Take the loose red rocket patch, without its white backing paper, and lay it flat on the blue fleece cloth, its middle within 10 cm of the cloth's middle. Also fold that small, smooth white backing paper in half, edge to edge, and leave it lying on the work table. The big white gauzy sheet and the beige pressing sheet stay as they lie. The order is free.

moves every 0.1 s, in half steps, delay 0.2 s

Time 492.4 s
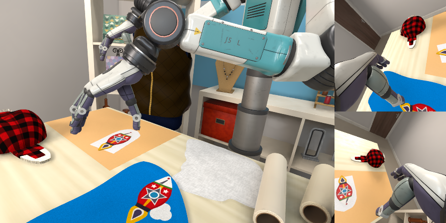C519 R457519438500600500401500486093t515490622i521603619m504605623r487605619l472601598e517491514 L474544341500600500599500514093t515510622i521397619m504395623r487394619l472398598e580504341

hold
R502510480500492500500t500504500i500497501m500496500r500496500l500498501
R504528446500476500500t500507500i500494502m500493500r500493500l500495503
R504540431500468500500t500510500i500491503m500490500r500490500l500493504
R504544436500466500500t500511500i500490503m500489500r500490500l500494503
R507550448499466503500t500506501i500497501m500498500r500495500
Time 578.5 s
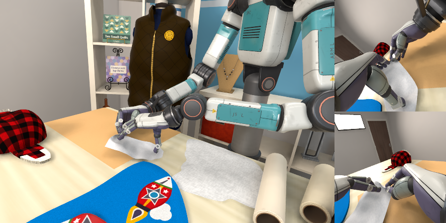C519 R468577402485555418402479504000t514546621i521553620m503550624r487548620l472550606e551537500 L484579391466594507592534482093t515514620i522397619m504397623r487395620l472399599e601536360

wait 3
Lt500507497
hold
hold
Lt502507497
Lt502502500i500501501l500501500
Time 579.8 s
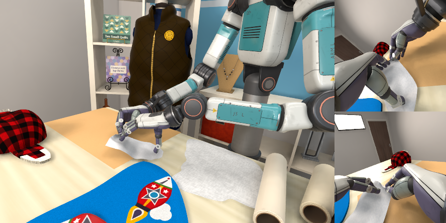C519 R468577402484555418403478504000t515546621i521553621m503550624r487548620l472550606e552538500 L486580391469595506593531481088t515503623i521402621m504399623r487401620l472403601e601536360

R506500500 L500508500498500486500t503462488i500523501m501517498r500506500l500504502
R508500499502500504500 L500504500498500484500t501482493i500515500r500508500l500506503
R508502499502500506500 L500506500497500482500t500502499i500505500r500510500l500508503
R508502499504500505500 L498508501496500480500t498513504i500501499m500507499r500511500l500509503
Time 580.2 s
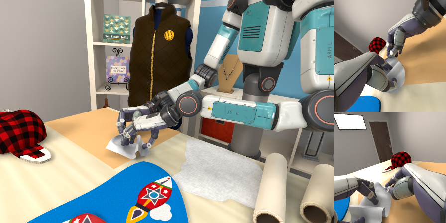C519 R470577402483556419403475503000t515546621i521553621m503550624r487548620l472550606e554539499 L486582391481598505596520481020t518457616i521427623m505416623r487406619l472407603e596536359

R508502499503502503500 L496508502497500482500t498516504i500497499m500503500r500511500l500510503
R508502499502502504500 L496506502498500484500t499512503m499502501r500511500l500511503
R508502499502500506500 L498506501498500484500t499509502i500497500r500509500
R506502500 L500506500498500490500t500504501i500500501m500503500r500508500l500508501
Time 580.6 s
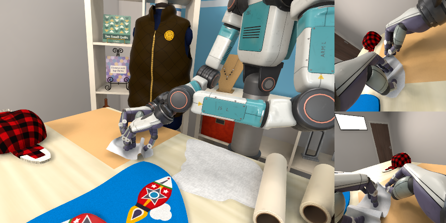C519 R471578402480557420404472504000t515546621i521553621m503550624r487548620l472550606e557540498 L485584391494600502598506481033t516472620i521426622m504421622r487420619l472418606e590536359

Lm500503500r500506500
Lt500503501i500501500l500504500
Lt500502501i500501499m500503500r500503500l500503500
Lr500503500
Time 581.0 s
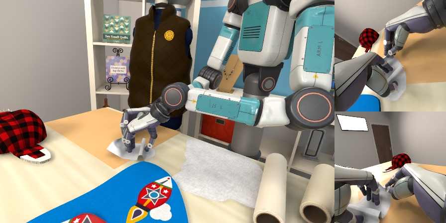C519 R472578402480558421404471503000t514546621i521553621m503550624r487548620l472550606e559540497 L485584391498600502598502481035t516474621i521426623m504423622r487428619l472426607e588535360

Li500501500r500502500
Lt500503501
hold
hold
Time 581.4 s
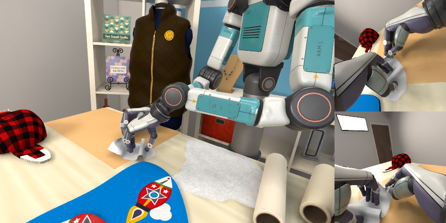C519 R472578402480558421404471503000t514546621i521553621m503549624r487548620l472550606e559540497 L485584391499600502598502481033t516474621i521427623m504425622r487431619l472428607e587535360

Ll500501500
hold
hold
hold
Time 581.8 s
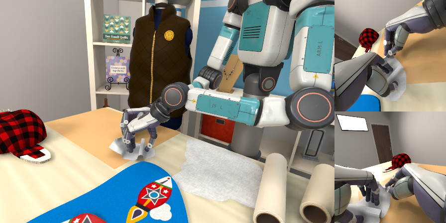C519 R472578402480558421404471503000t514546621i521553621m503549624r487548620l472550606e559540497 L485584391499600502598502481033t516474621i521427623m504425622r487431619l472429607e587535360

hold
hold
hold
hold
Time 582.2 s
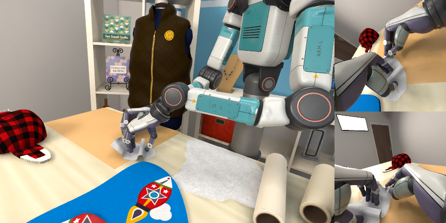C519 R472578402480558421404471503000t514546621i521553621m503549624r487548620l472550606e559540497 L485584391499600502598502481033t516474621i521427623m504425622r487431619l472429607e587535360

hold
hold
hold
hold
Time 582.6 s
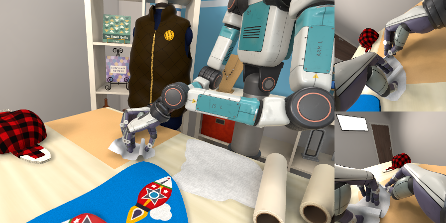C519 R472578402480558421404471503000t514546621i521553621m503549624r487548620l472550606e559540497 L485584391499600502598502481033t516474621i521427623m504425622r487431619l472429607e587535360

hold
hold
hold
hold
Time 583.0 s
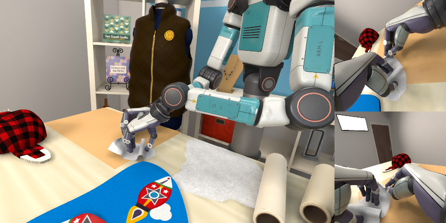C519 R472578402480558421404471503000t514546621i521553621m503549624r487548620l472550606e559540497 L485584391499600502598502481033t516474621i521427623m504425622r487431619l472429607e587535360

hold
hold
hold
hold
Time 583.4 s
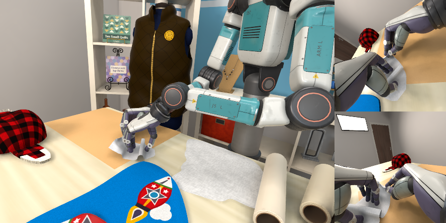C519 R472578402480558421404471503000t514546621i521553621m503549624r487548620l472550606e559540497 L485584391499600502598502481033t516474621i521427623m504425622r487431619l472429607e587535360

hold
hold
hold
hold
R496490500498500496500 L504504498500500511500
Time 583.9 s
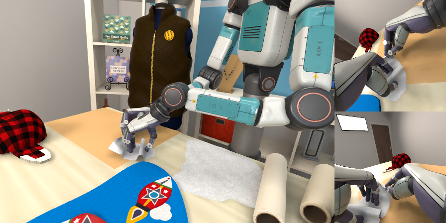C519 R472578402480558421404471503000t514546621i521553621m503549624r487548620l472550606e559540497 L485584391499600502598502481033t516474621i521427623m504425622r487431619l472429607e587535360

R493482499496500491500 L508502499501500523500
R492478497495500489500 L510500498504500531500t499502501
R495480498495500489500 L510500498507500532500
R494478496495498487500 L510500498506500530500
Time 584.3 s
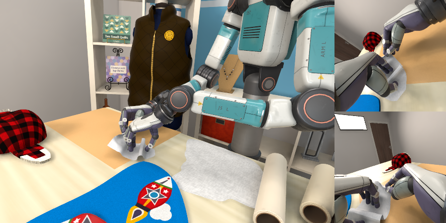C519 R471575402483557420403476504000t515546621i521553621m503549624r487548620l472550606e554538501 L486583391485599503597516481033t516475621i521427623m504425622r487431619l472429607e594536360

R492478497494498485500e454476525 L508502499504500526500t499508501i500496500m500498500r500492500l500492500
R492478497494500485500 L506502498503500518500t499514501i500493500m500494500r500488500l500489499
R495486498 Lt499520501i500490500m500491501r500486500l500487498
Lt499525500i500489500m500489500r500488500l500489497
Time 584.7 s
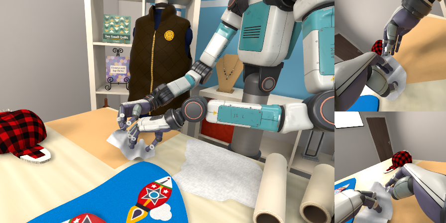C519 R470570401489555417401487504000t515546621i521553621m503549624r487548620l472550606e545534505 L486582391467594506592533482037t515476621i521424623m504423622r487424620l472423607e602536361

R502498499 Lt499530499i500489499m500489500r500489500l500491497
Lt500532498i500489499m500489500r500489500l500492497
Lt500531497m500492500r500492500l500493497
L500502500500500500500t500529496
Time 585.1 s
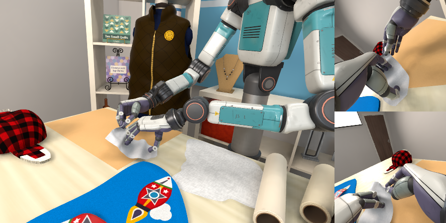C519 R469569401489555417401487504000t515546621i521553621m503549624r487548620l472550606e545534506 L486581391466594507592535482065t515491621i521410622m504410623r487410620l472410604e602536361

Lt500527496
Lt501523495
Lt502517496i501498500
Lt502514495
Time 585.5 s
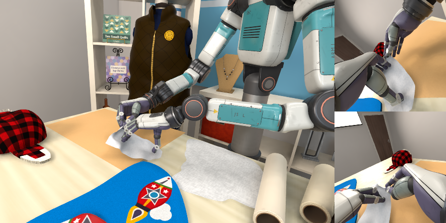C519 R470570401490555417401488504000t515546621i521553621m503549624r487548620l472550606e545534505 L485579391466594507592535482084t515506622i521407622m504406623r487405620l472406602e602536360

Lt501512495i501497499
Lt502511495
Lt501509496
Lt503507497
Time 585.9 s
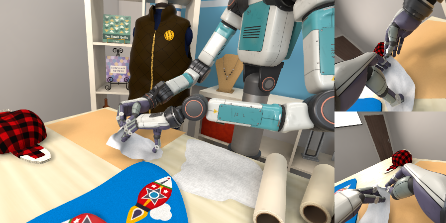C519 R470570401490555417401488504000t515546621i521553621m503549624r487548620l472550606e545534505 L485580391466594507592535482085t516506620i521406622m504406623r487405620l472406602e602536360

Lt501505498
Lt503506499
Lt502507499
L504508500t504507499
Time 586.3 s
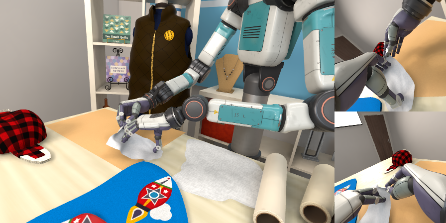C519 R470570401490555417401488504000t515546621i521553621m503549624r487548620l472550606e545534505 L485580391466594507592535482085t517505619i521405621m504406623r487405620l472406602e602536360

Lt502506499i499500500
Lt501506498
hold
Lt500507499i500501500
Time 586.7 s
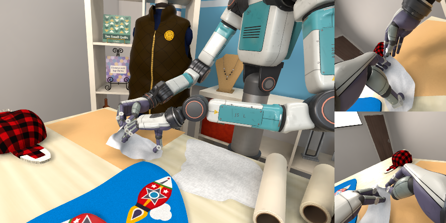C519 R469570401490555417401487504000t515546621i521553621m503549624r487548620l472550606e545534505 L485580391466594507592535482085t518505619i521404621m504406623r487405620l472406602e602536360

hold
Lt499506499i500502500
Li500502501
Li500503501
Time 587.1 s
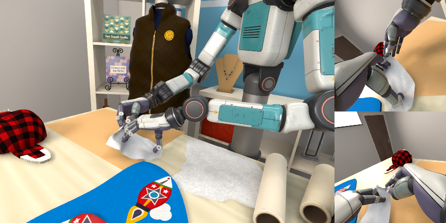C519 R469570401489555417401487504000t515546621i521553621m503549624r487548620l472550606e545534505 L485580391466594507592535482085t518505619i521404621m504406623r487405620l472406602e602536360

Lt499506499
hold
Lt498506499
hold
Lt498508499i500499500m500497500r500497500l499498499
R503500501 L504510498i500498499m500496500r500496500
R504502500 L504512498
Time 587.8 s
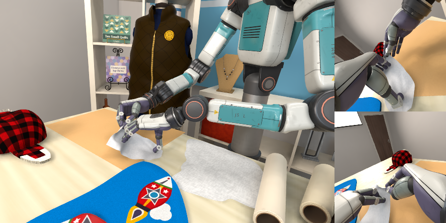C519 R469570401490555417401488504000t515546621i521553621m503549624r487548620l472550606e545534505 L485580391466594507592535482084t517505619i521405622m504406623r487405620l472406602e602536361

R502502499 L502514499t497508498
R497502499 L499514498i501498499
R493502499 L496512500i501498499l500499500
R490500497 L491512499t500509499i501497499
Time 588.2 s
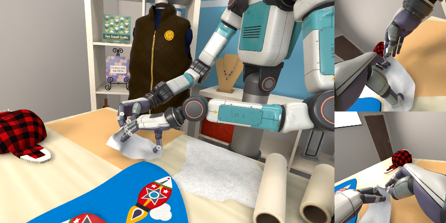C519 R470570401489555417401487504000t515546621i521553621m503549624r487548620l472550606e545534505 L485580391467594507592534482088t517506618i521404621m504402623r487401620l472404601e601536361

R484498498 L486512497t501508500
R480498499 L484512498t503507500
R474498500 L480514499t502507499i500495498
R472498501 L478514500t501506499
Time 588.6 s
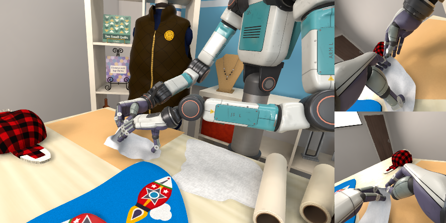C519 R467570400490555417401487504000t515546621i521553621m503549624r487548620l472550606e544533504 L482580391467594507592534482090t518509618i521405621m504402623r487401620l472403601e599536361

R481498501 L487514499i500495498
Li501497499
R498498501 Lt499506499i500501501
Li500503501
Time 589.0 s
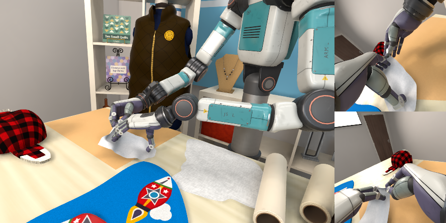C519 R463570400490555417401488504000t515546621i521553621m503549624r487548620l472550606e540532503 L479580391467594507592534482092t521509619i521403620m504402623r487401620l472403601e595536361

Lt497506499i500506502
Lt496506499i500507501
Lt495505499i500508502
Lt495505499i500507501
Lt494505499i500506501
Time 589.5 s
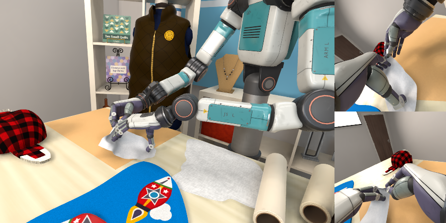C519 R463570400490555417401488504000t515546621i521553621m503549624r487548620l472550606e540532503 L478580391466594507592534482090t520510619i521408622m504402623r487401620l472403601e595536361

hold
Lt494505499i500504501
Lt493505499
Li501504500
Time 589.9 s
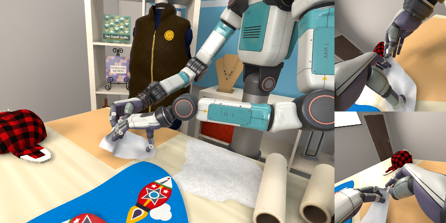C519 R463570400490555417401488504000t515546621i521553621m503549624r487548620l472550606e540532503 L478580391466594507592534482088t519510619i521411622m504402623r487401620l472403601e595536361

Li501503500
Lt493505498i501502500
Li500501500
Li500501500
Lt497506499i500501500
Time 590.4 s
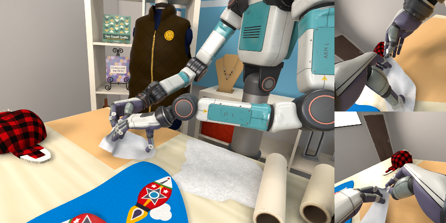C519 R463570400490555417401488504000t515546621i521553621m503549624r487548620l472550606e540532503 L478580391466594507592534483087t516509619i521412622m504402623r487401620l472403601e595536361

Lt497506499
Lt498507499
Lt502507499
Lt503507499
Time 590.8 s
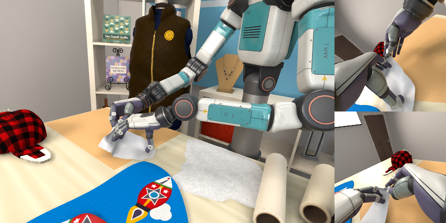C519 R463570400490555417401488504000t515546621i521553621m503549624r487548620l472550606e540532503 L478580391466594507592534482087t516509619i521412622m504402623r487401620l472403601e595536361

Lt503507499
hold
Lt500507498
hold
Lt501507498
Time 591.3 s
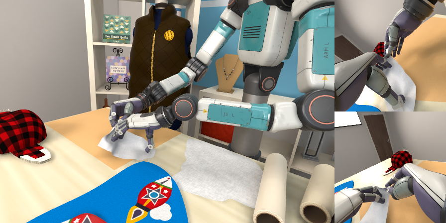C519 R463570400490555417401488504000t515546621i521553621m503549624r487548620l472550606e540532503 L478580391466594507592534482087t518509619i521412622m504402623r487401620l472403601e595536361

Lt501507499
Lt500507499
hold
Lt501507498
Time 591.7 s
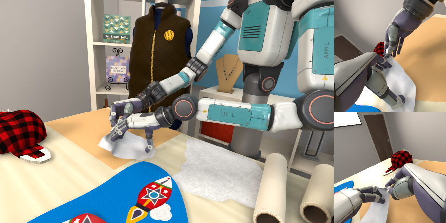C519 R463570400490555417401488504000t515546621i521553621m503549624r487548620l472550606e540532503 L478580391466594507592534482087t518509619i521412622m504402623r487401620l472403601e595536361

Li500502500
hold
Lt501507499
Lt500507499
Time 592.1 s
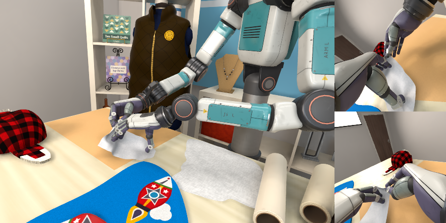C519 R463570400490555417401488504000t515546621i521553621m503549624r487548620l472550606e540532503 L478580391466594506592534482087t518509619i521412622m504402623r487401620l472403601e595536361

hold
Lt501507498
Lt501507498i500503500
Lt502507498
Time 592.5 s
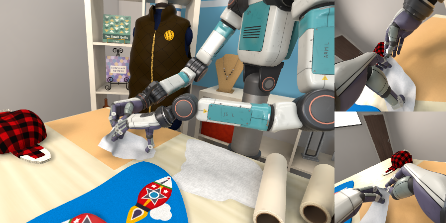C519 R463570400490555417401488504000t515546621i521553621m503549624r487548620l472550606e540532503 L478580391466594506592534482087t518509619i521412622m504402623r487401620l472403601e595536361

Lt502507499i500503501
Li500504501
Li500503501
Li500502500
Li500501500
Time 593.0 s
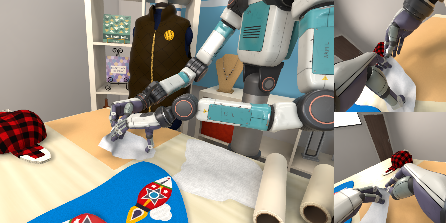C519 R463570400490555417401488504000t515546621i521553621m503549624r487548620l472550606e540532503 L478580391466594506592534482086t518509619i521414623m504402623r487401620l472403601e595536361

Lt500507498i500500499
R498492501 L504508500t499507498i500499500
R500484500 L506496500t500507498i500499500
R500472500499502498500 L525476498t501507498
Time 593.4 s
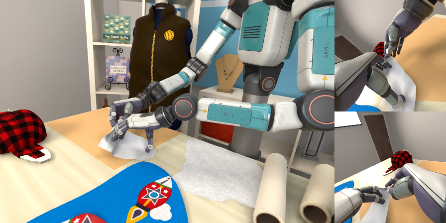C519 R463570400490555417401488504000t515546621i521553621m503549624r487548620l472550606e540532503 L478580391467594506592534482086t518509619i521413622m504402623r487401620l472403601e595536360

R503466497498502496500 L550456495t501499501i500498500
R503460492498502496500 L569458489500500504500t499491504i500492499
R504460490500504496500e481486508 L579474487501498508500t498489504i500491498
R506464489e487490505 L581486486502496510500t497491503i500493499
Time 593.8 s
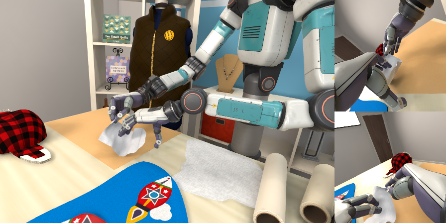C519 R463562399489554417401489506000t515546621i521553621m503549624r487548620l472550606e538530505 L488573389466594506592535482091t518512619i521410622m504402623r487401620l472403601e605534357

R510466492500502500500e496498502 L580490489502496510500i500507501m500501500
R519468492499500503500e505504502 L571496493501496508500t498495500i500513502m500504500r500504500l500503501
R527472493500500504500e512506504 L559500495501494508500t499495500i500501500m500505500l500504502
R534474493e517510504 L549504497502492510500t499495500i500498500m500505500r500504500l500503501
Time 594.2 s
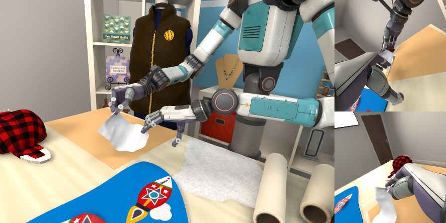C519 R465555397488554417401490507000t515546621i521553621m503549624r487548620l472550606e537529506 L505570387459591506590542485081t516503622i521411623m504403623r487402620l472404601e625530359

R543474493499502503500e521512504 L542508498502492510500t500495500i501500500m500505500r500504500l501500500
R549476493500502504500 L530506499500494506500t500496500i500507501m500505500r500504500l500502501
R552478494 Lt500496500i500508500m500505500r500504500l500504501
R537488496 Lt500496500i500506500m500505500r500504500
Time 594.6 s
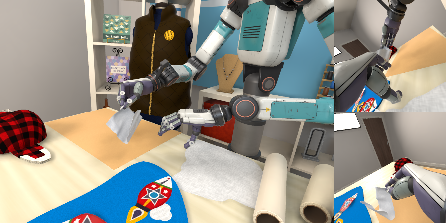C519 R474549396486554417401487509000t515546621i521553621m503549624r487548620l472550606e541532507 L514571387452588505587548490071t515497622i521413623m504409623r487408620l472406602e636527366

R514496498 Li500504500m500505500r500504500l500503501
Lt500497500i500506500m500505500r500504500l500498500
Lt500497500i500506500m500505500r500504500l500497499
Lt500496500i500505500m500505500r500504500l501500500
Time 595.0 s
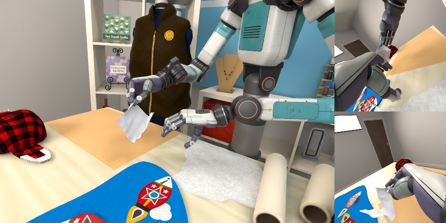C519 R479547395485554417401487509000t515546621i521553621m503549624r487548620l472550606e544533508 L514571387452588505587548490060t515493622i521420623m504415623r487412620l472410604e637528366

Lt500496500i500505500m500505500r500504500l500503501
Lt500496500i500504500m500505500r500504500
Lt500496500i500505500m500505500r500505500
Lt500496500i500504500m500505500r500505500
